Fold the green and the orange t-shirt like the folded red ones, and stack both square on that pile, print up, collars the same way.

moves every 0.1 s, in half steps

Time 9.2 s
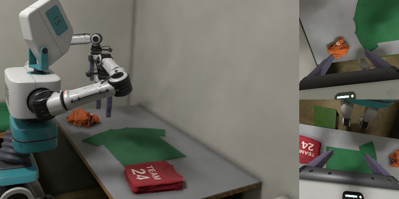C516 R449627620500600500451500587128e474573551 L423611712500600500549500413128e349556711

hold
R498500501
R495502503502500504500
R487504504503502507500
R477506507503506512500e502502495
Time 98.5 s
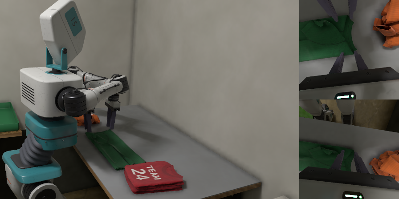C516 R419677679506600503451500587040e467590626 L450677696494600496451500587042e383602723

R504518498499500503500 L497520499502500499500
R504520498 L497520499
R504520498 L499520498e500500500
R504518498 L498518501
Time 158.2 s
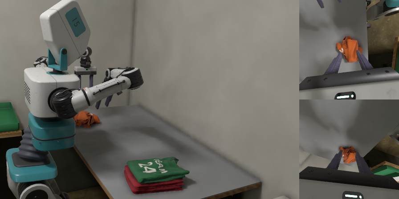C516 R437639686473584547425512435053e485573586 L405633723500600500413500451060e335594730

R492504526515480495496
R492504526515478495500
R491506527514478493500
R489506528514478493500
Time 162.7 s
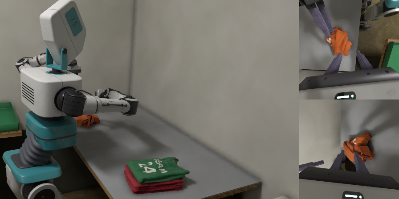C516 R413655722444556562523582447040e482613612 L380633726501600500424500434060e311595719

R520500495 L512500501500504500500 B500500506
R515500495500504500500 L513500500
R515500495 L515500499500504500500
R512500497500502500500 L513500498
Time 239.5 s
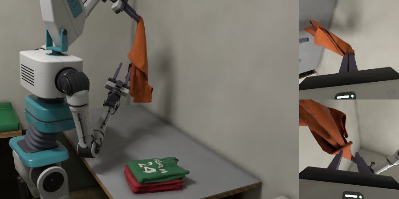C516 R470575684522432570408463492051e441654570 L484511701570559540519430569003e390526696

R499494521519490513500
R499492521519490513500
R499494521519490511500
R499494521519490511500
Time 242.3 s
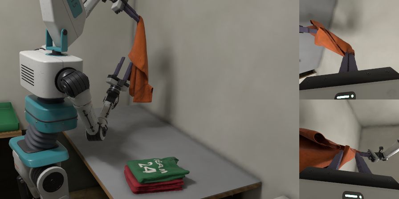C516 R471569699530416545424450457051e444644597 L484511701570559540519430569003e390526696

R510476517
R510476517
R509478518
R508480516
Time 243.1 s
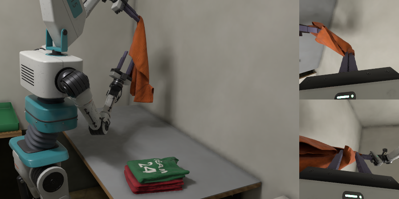C516 R475561705530416545425450457051e446639603 L484511701570559540519430569003e390526696

hold
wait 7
R500500500500500500486
R500500500500500500472
hold
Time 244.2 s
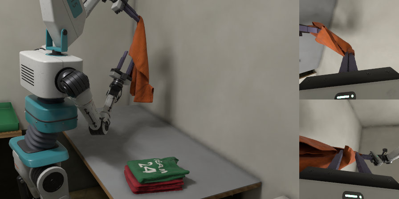C516 R474561705530416545425450457051e446639603 L484511701570559540519430569003e390526696

R502498499500500500460
R502498499500500500474
hold
R501500502500500500495
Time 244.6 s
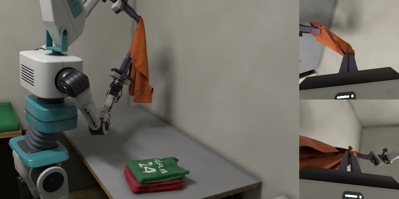C516 R475560705530416545425450457010e446639603 L484511701570559540519430569003e390526696

R501500502500500500495
hold
hold
hold
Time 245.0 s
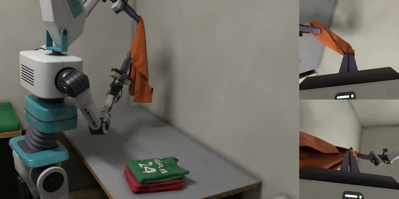C516 R475560705530416545425450457004e446639603 L484511701570559540519430569003e390526696

hold
hold
hold
hold
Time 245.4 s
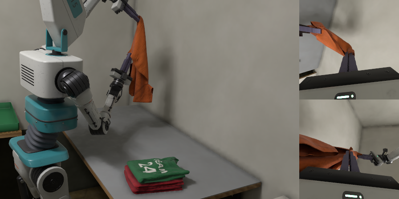C516 R475560705530416545425450457004e446639603 L484511701570559540519430569003e390526696

hold
hold
hold
hold
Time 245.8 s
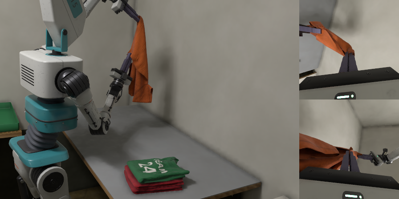C516 R475560705530416545425450457004e446639603 L484511701570559540519430569003e390526696

hold
hold
hold
hold
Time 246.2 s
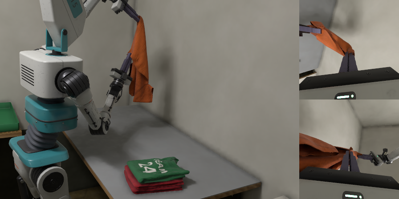C516 R475560705530416545425450457004e446639603 L484511701570559540519430569003e390526696

hold
hold
hold
hold
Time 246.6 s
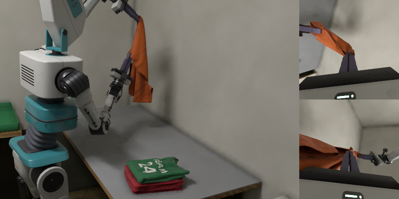C516 R475560705530416545425450457004e446639603 L484511701570559540519430569003e390526696

hold
hold
hold
hold
hold
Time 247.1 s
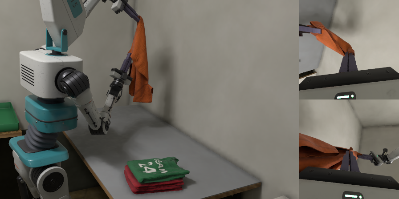C516 R475560705530416545425450457004e446639603 L484511701570559540519430569003e390526696

hold
hold
hold
hold
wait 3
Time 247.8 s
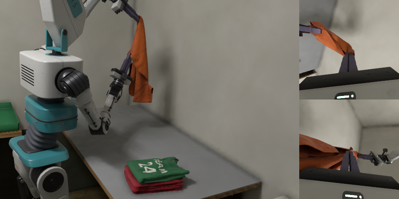C516 R475560705530416545425450457004e446639603 L484511701570559540519430569003e390526696

hold
hold
hold
hold
hold
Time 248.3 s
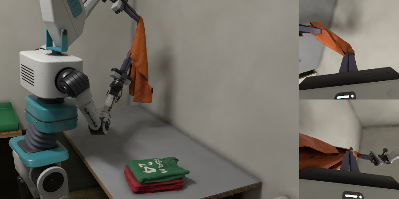C516 R475560705530416545425450457004e446639603 L484511701570559540519430569003e390526696

hold
hold
hold
hold
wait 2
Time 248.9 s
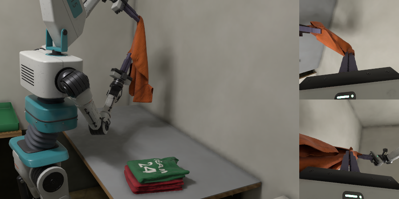C516 R475560705530416545425450457004e446639603 L484511701570559540519430569003e390526696

hold
hold
hold
hold
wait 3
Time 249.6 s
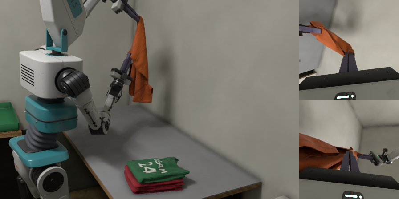C516 R475560705530416545425450457004e446639603 L484511701570559540519430569003e390526696

hold
hold
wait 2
R498500496502492504500 L500500500506504504500
R497500495503486507500 L500500500512510506500
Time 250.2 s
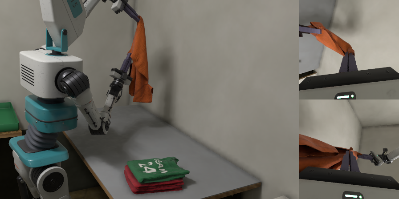C516 R475560705530416545426450455004e446639603 L484512701570559540521429567003e390526696

R497502495504482509500 L499500498512512507500
R499502494504482509500 L498500501513512509500
R500500491505480511500 L498500501515512508500
R498500492505480511500 L500500500517514507500
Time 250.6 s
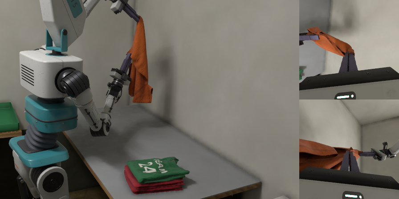C516 R475560703530417546437446444004e448640601 L484512701570559540531424557003e390526696

R497500493505480511500 L498500501518514509500
R498500492505478511500 L498500501516514510500
R500500491507478510500 L500500500516514510500
R500500491507478510500 L500500500519516511500
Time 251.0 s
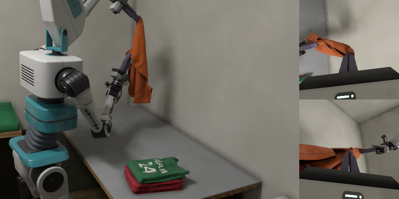C516 R474560701529417548451444433004e450641598 L484512701570559540542421543003e390526696

R498500492505476511500 L498500501520516510500
R497500490506476513500 L496500502520516510500
R499500489506476513500 L496500502519516511500
R499500489506476513500 L496500502519516511500
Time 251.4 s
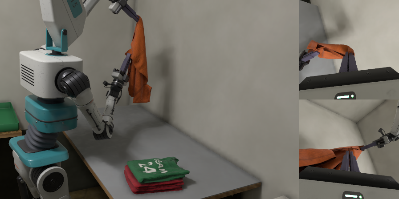C516 R474561699528417549470444423004e452642595 L483512701570559540553419526003e389526697

R500500491506474513500 L497500504519516511500
R500500491506474513500 L497500504520516510500
R499498489506474513500 L497500504520518510500
R499500489506474513500 L497502504521518512500
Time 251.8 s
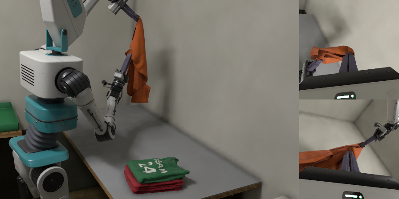C516 R474560697526418551491445417004e456642592 L483512702570559540562422506003e388526698

R499500489508474512500 L496502502521516512500e492496502
R501500488508474512500 L496502502521516512500
R501498488506474513500 L496500502519518513500
R501498488507474514500 L497502504519518513500
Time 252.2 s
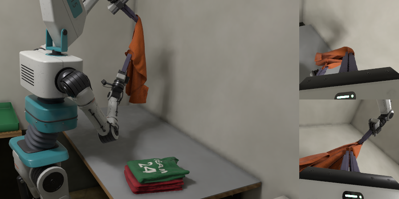C516 R474560695524418552513450415004e460642589 L482512703570559540569429486003e387526698

R501500488507474514500 L497502504520518510500
R501500488506474513500 L495502504521518512500
R502500490504476513500 L495502503521518512500
R504500489500478513500 L495502503521518512500
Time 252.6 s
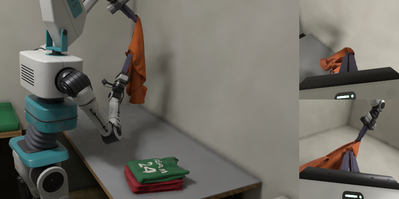C516 R474560693522418553532455417004e463641586 L481513703570559540571437468003e386526700

R504502489497478512500 L495502504521518512500
R504500489495478513500 L495502504521520512500
R504500489496480515500 L497504504520520510500
R502500490496480515500 L495504504520518510500
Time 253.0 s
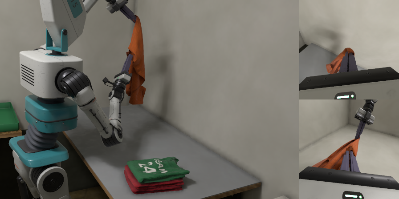C516 R475561690522422559552458426004e465642581 L480514704571559539569452447003e385527701

R504500489495480513500 L494504505521518512500
R506500488495480513500 L493506503521520512500e486500509
R504498489497480512500 L494506505520518510500
R502498490497480512500 L493504508520518510500
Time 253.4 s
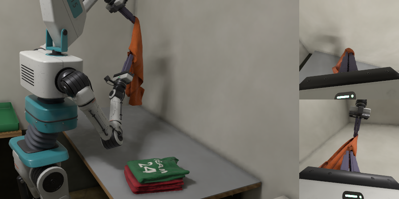C516 R476560688520426565567462436004e466643577 L479515705571559538564467431003e382527703

R503498488495482513500 L494506505519518511500
R503500488495482513500e504502480 L494506505519518511500
R504498489497482512500 L494506505520518510500
R504498489497482512500 L494508505520518510500
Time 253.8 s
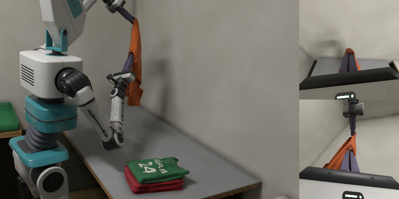C516 R476560685517430570579468448004e467643572 L477516707572559537556484419003e381529705

R504498489497482512500 L494508505519516511500
R504498489496482511500 L493506508516516510500
R504498489496482511500 L492506506518516509500
R504498489497484512500 L492506506518516509500
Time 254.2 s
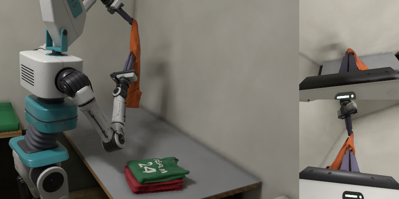C516 R477560683514434574588474460004e469643569 L476518708572560536546499411003e379530707

R504498489497484512500 L494506505518514509500
R504498489496484511500 L494506505515514508500
R505498491495486509500 L494506505515514508500
R503498492496486511500 L494506505515514508500
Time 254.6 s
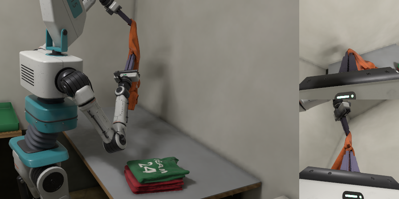C516 R478560681510437577594480472004e471642565 L474519709572560536535513407003e377531709

R502498490498486510500 L494506505515512508500
R503498492497488508500 L494506505512512507500
R502498495498492505500 L495504504507508505500
L499502503503502501500
